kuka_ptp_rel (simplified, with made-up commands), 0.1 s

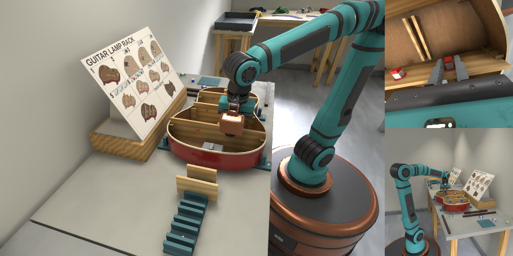R joints -21 -12 117 0 75 -51, 494 168 74, 0 -1 -100, -95 31 0, 25. Camera 636 788 549, 0 -80 -60, -100 1 -2

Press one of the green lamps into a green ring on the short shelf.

PTP_REL {A1 0.05, A2 -0.22, A3 -0.87, A4 0.00, A5 1.08, A6 -0.06}
GRIP(30.3)
